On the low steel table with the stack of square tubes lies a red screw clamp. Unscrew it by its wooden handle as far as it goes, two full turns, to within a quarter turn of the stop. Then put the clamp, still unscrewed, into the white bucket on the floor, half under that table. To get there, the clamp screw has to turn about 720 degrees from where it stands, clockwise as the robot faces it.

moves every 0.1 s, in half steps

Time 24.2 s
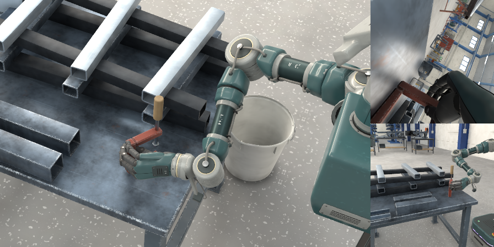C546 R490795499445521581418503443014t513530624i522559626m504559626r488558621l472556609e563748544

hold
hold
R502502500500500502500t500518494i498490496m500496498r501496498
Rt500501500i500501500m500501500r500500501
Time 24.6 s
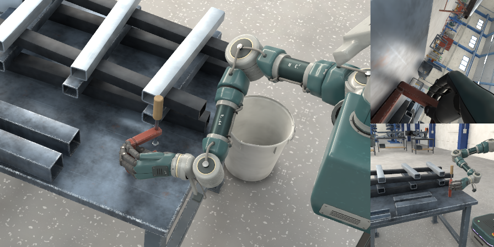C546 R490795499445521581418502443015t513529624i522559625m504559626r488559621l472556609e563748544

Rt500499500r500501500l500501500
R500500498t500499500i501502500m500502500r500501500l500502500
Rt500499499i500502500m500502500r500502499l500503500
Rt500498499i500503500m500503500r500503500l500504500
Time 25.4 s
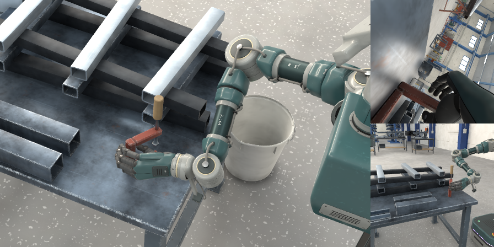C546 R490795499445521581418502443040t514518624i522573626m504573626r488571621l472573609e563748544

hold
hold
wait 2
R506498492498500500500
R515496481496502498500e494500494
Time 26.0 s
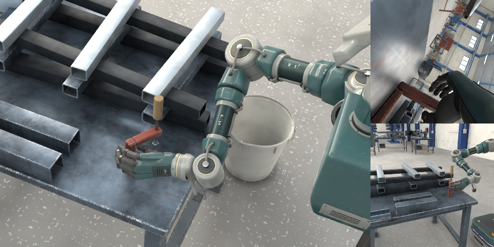C546 R491795499445522581418502443042t515518625i521575626m504575626r488576621l472578609e563748544

R520488471488504493500e492498494
R522474467478504491500e496494498
R522460471471506488500
R519448479469508486500
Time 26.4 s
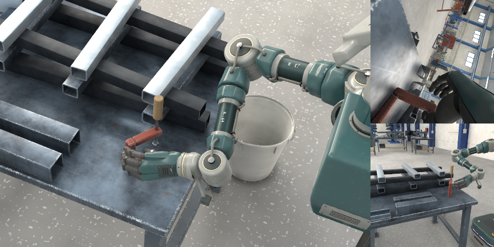C546 R495791493449537578416499446042t515518625i521575626m504575626r488576621l472578609e562747544

R517442487471508484500
R514438493471508486500
R510438499471508486500e511472521
R508440504471508486500e513468523
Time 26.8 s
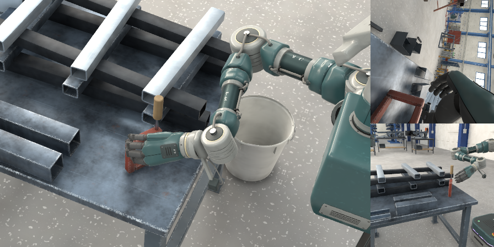C546 R499779491459559570413497451042t515518625i521575626m504575626r488576621l472578609e564742548

R508442508469508486500e517470523
R509444513469508486500e522474527
R509442515471508486500
R509444517471508486500
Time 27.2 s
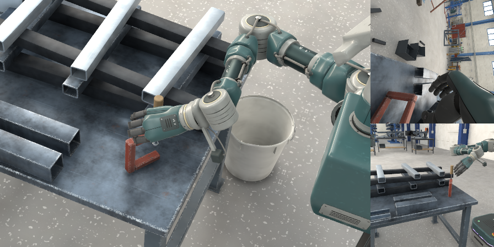C546 R501767494470577556410495458042t515518625i521575626m504575626r488576621l472578609e568736553

R509448521469508486500
R509454525469506486500
R509458527471506486500
R508462531471508486500
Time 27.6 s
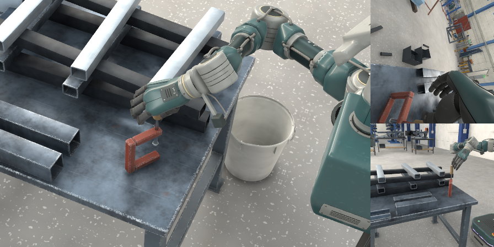C546 R503758498479589540407495463042t515518625i521575626m504575626r488576621l472578609e575733559

R508468535471508486500
R508474539469508486500
R508480541469508486500
R505488544471508486500
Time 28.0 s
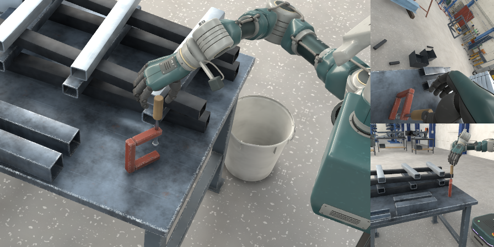C546 R505752506492598516405497470042t515518625i521575626m504575626r488576621l472578609e583732564

R504494542475506489500e539502518
R502500534478506491500
R501502520486504493500
R502502508
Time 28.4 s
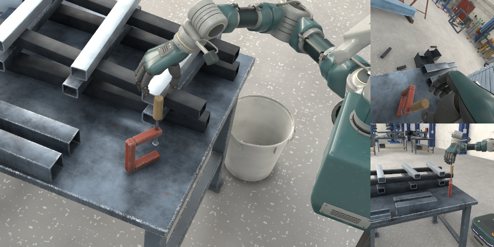C546 R506752513500600500403500474042t515518625i521575626m504575626r488576621l472578609e590733567

hold
hold
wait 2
R500498496
R498498496
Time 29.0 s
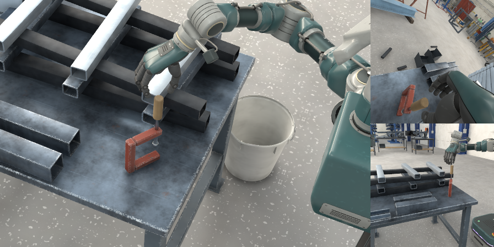C546 R506752514500600500403500474042t515518625i521575626m504575626r488576621l472578609e590733567

R498500496
hold
hold
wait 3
R502500498e506492502
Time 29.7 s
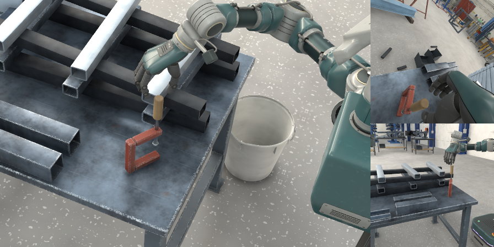C546 R505752513500600500403500474042t515518625i521575626m504575626r488576621l472578609e590733567

Re508486502
R500500498e510484503
Re510484501
Re510482501
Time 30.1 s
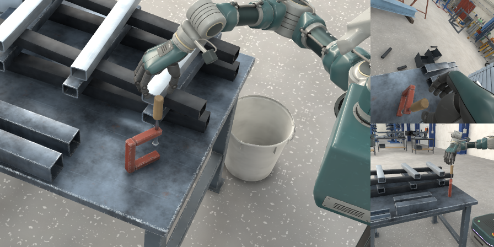C546 R505752513500600500403500474042t515518625i521575626m504575626r488576621l472578609e591730567

Re512480501
Re512478501
Re512476501
Re510478501
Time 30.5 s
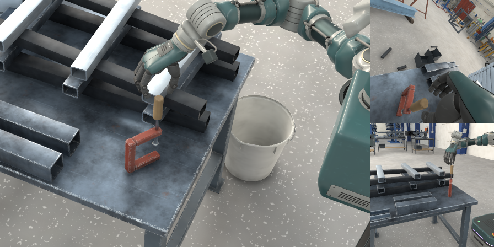C546 R505752514500600500403500474042t515518625i521575626m504575626r488576621l472578609e593724567

Re508480500
R502498496e508480500
Re508482500
R502498498e506486498
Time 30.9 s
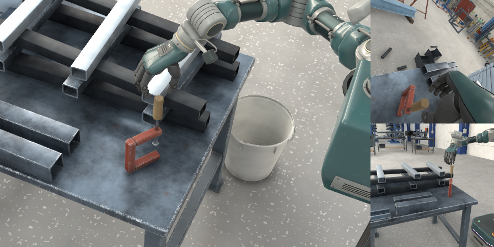C546 R506752513500600500403500474042t515518625i521575626m504575626r488576621l472578609e594720567

R500498498e506490500
hold
hold
hold
hold
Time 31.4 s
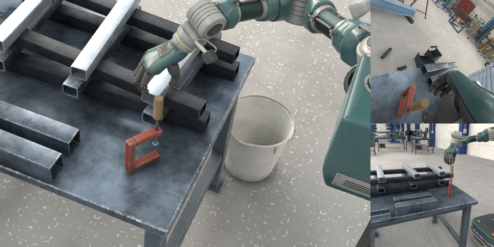C546 R505752513500600500403500474042t515518625i521575626m504575626r488576621l472578609e595719567

R502496496500542500500
R502498496500584500500
R500498494500602500500
R498498496500604500500
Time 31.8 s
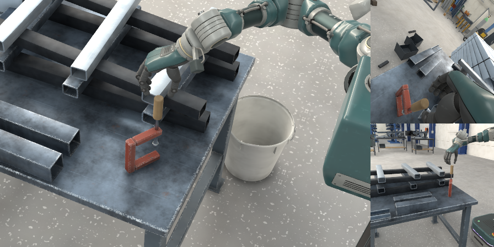C546 R506752513501600499403501523042t515518625i521575626m504575626r488576621l472578609e589721564

R498498498500604500500
R498498498502604500500e419498449
R500498496502600500500e420460455
R500498494502596498500e426402468
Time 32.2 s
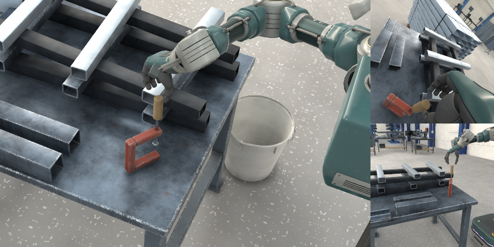C546 R505752513500600499445500583042t515518625i521575626m504575626r488576621l472578609e572719554

R500498498500596498500e430366464
R500496502502598500500
R502496502502570500500
hold
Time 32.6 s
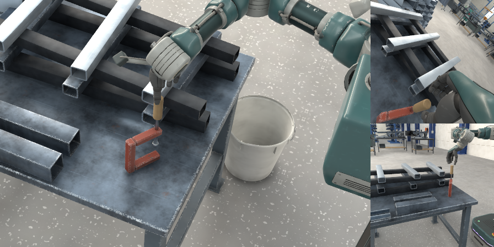C546 R505752513500600500506500600042t515518625i521575626m504575626r488576621l472578609e560697546

R502496498
R502498498500500500500
R500498496
R500500496
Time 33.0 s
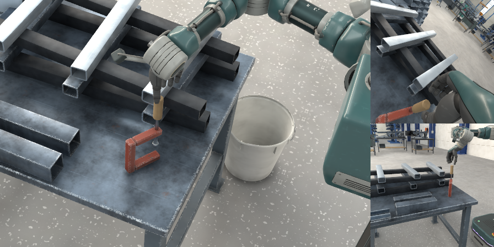C546 R505751513500600500508500600042t515518625i521575626m504575626r488576621l472578609e560697546

R502512492
R505530490
R504540492
R502542496
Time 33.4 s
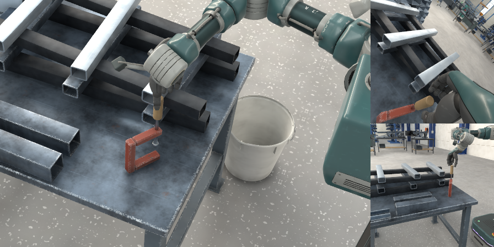C546 R506757512500600500508500600042t515518625i521575626m504575626r488576621l472578609e560700546

R502536496
R502526498
R500514498
hold
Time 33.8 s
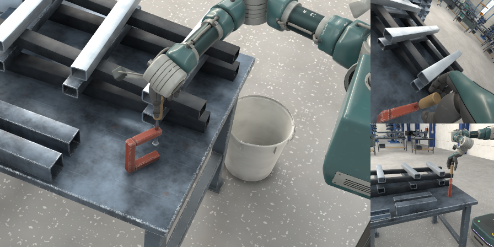C546 R506763512500600500508500600042t515518625i521575626m504575626r488576621l472578609e559703545

hold
Rt500504500i500498500m500497500r500499500l501499500
Rt500509500i500492500m500492500r500493500l501493500
Rt500514500i500487500m500487500r500488500l500489500
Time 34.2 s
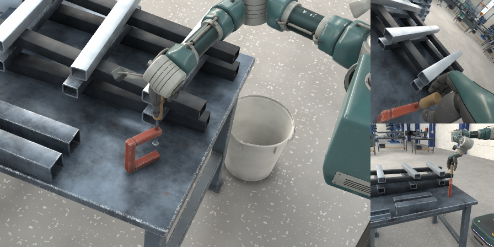C546 R506763512500600500508500600032t515524625i521570626m504570626r488572621l473574609e559703545

R502498498t500508500i500492500m500494500r500492500l500492500
Rt501516496i499492498m500495498r500492500l500492500
Rt503528489i499486495m500493497r500495500l500494500
R500498496500498500500t503525490i499487495m500493497
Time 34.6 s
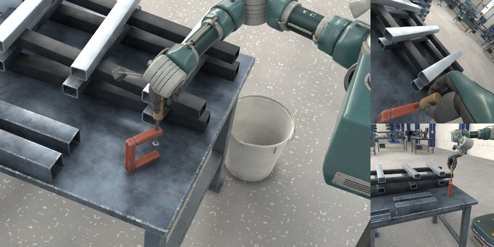C546 R506763512500600500508500600016t516534624i521564625m504565625r488562622l472564610e559703545

R502498498500466500500t503526489i499485495m500492497
R502498498500426500500i499485494m501491496
R502496498500404500500t502526489i499483494m501489496r500497500l500498500
R502496498500398500500i500482493
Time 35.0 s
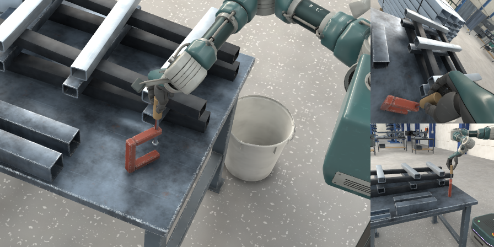C546 R506763512500600500455500589015t517534623i520564625m504565625r488560622l472562609e566700552

R500498498500398500500t501526488i500482494r500498500
R500498498500398500500t500525489i499483494
R500498498500398502500t500523490i499485495
R502498498500400502500t500522491i499486495
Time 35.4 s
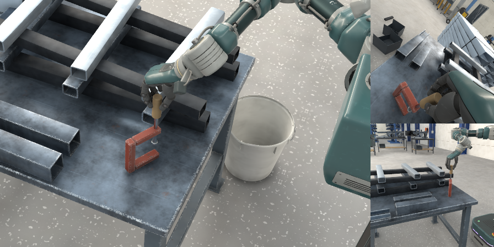C546 R506763513500600500406500534014t516534623i522563625m504565625r488559622l472561609e582698564

R502498498500406500500t501521492i499487496m501490497
R500500498498414500500t500520493m501491497
R500500498498424500500t500518493i499489496
R500500498500434500500t500518494i499490497
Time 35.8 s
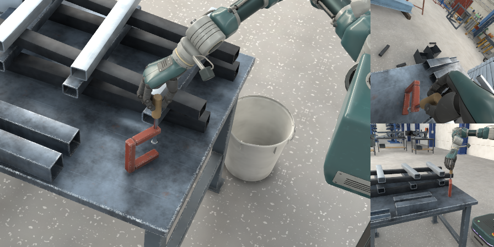C546 R506763513501600500404501473015t515533624i522562625m504564625r488559622l472561609e593697569

R498498500500442502500t500517494m500492497
R498500500500446502500i499491497
R498500498500446500500
R500500496500440500500m501493497
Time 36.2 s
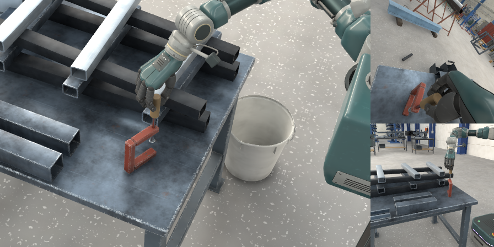C546 R505763513500600500422500437015t515533624i521562625m503564625r488559622l472561609e593697569

R500498496500436500500
R500500498500432500500
R498500498500418500500t500518493i499490497m501492497
R500500498500404500500e428480466
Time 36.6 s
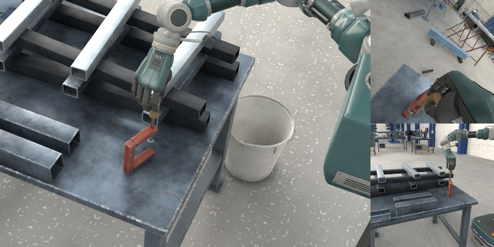C546 R505763514501600499468500405015t515533624i521562625m504564625r488559622l472561609e587703566

R500498496500396500500e416466455
R498498498502396502500t500521492i499488496
R500500498502396500500m501491497
R500500500502398498500e418506431
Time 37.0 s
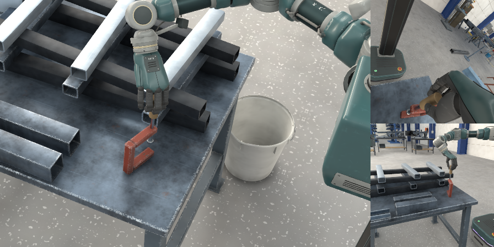C546 R505763514500600499542500409015t515534623i521563625m504564625r488559622l472561609e570700555

R500500498502398498500t500520493
R500500496502396500500
R500500498502396500500e448494437
R500500498504410498500t500518493i499488496
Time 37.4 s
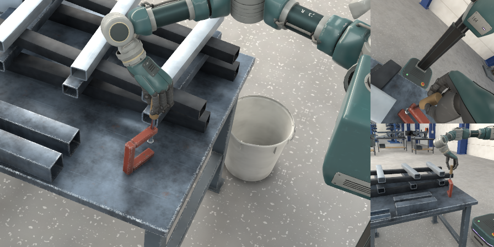C546 R504762514500600499593500463015t515534623i521563625m504565626r488559622l472561609e556699542

R500500498504448498500
Rt499517494i499489496
R502500502502496500500
hold
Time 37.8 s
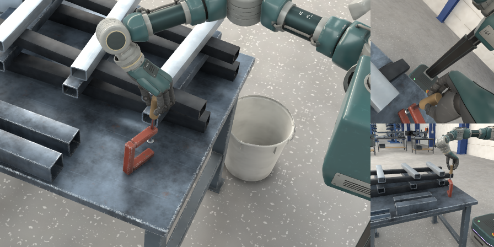C546 R504762514500600499597500477015t514534623i521562625m504565626r488559622l472561609e554699538

R502500498
hold
hold
R504500498
hold
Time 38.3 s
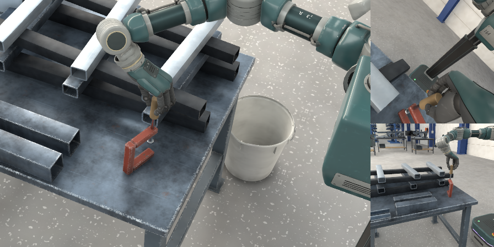C546 R504762514500600500597500477015t514533623i521562625m504565626r488559622l472561609e554699538

Rt501518494m501490496
hold
hold
R492500504
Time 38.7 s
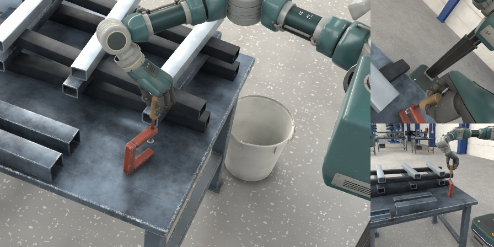C546 R504762514500600500597500477015t514533624i521562625m504565626r488559622l472561609e554699539

R483500509t501514496i500492498m500492497
R488500505t500505499i500497499m500497499
R496500498t500499500i500501500m500501500l500501500
Ri499502500m500502500r500502500l500502500
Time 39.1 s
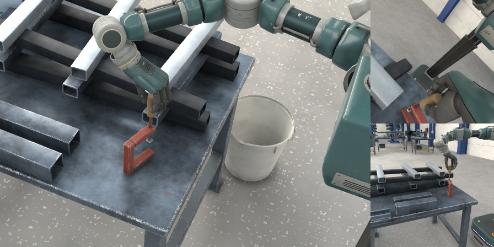C546 R502763516500600500597500477018t514532624i521563625m504566626r488559622l472561609e552699536

Rt500498500i499502500m500502500r500503500l500503500
Rt500498500i500502500m500502500r500504500l500503500
Rt500493500i500505500m500505500r500507500l500507500
Rt500492500i500508500m500505500r500511500l500510500
